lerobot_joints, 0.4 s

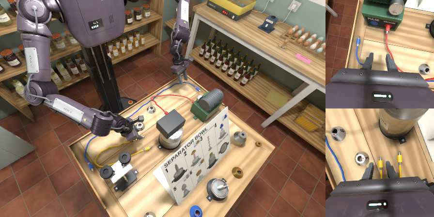R joints 37 32 -44 75 -70 -24 -149, 534 -120 64, 13 40 -91, 95 -30 0, 36. L joints 56 74 -82 120 -53 -40 -52, 448 299 133, 43 9 -90, 11 -99 -4, 36. Torso joints 869. Base. Camera 851 -305 867, -37 41 -83, 67 74 7
{"right_j1.pos": 37.3, "right_j2.pos": 31.6, "right_j3.pos": -43.9, "right_j4.pos": 75.2, "right_j5.pos": -69.6, "right_j6.pos": -23.9, "right_j7.pos": -148.6, "right_grip.pos": 33, "left_j1.pos": 56.3, "left_j2.pos": 73.7, "left_j3.pos": -82.0, "left_j4.pos": 120.0, "left_j5.pos": -52.7, "left_j6.pos": -40.1, "left_j7.pos": -52.0, "left_grip.pos": 33, "t1.pos": 868.8, "forward.pos": 0.0, "left.pos": 0.0, "turn_left.pos": 0.0}

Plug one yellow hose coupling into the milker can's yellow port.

{"right_j1.pos": 36.5, "right_j2.pos": 31.3, "right_j3.pos": -44.5, "right_j4.pos": 73.5, "right_j5.pos": -67.3, "right_j6.pos": -23.4, "right_j7.pos": -150.2, "right_grip.pos": 33, "left_j1.pos": 56.2, "left_j2.pos": 73.6, "left_j3.pos": -82.0, "left_j4.pos": 120.0, "left_j5.pos": -52.7, "left_j6.pos": -40.1, "left_j7.pos": -52.0, "left_grip.pos": 33, "t1.pos": 868.8, "forward.pos": 0.0, "left.pos": 0.0, "turn_left.pos": 0.0}
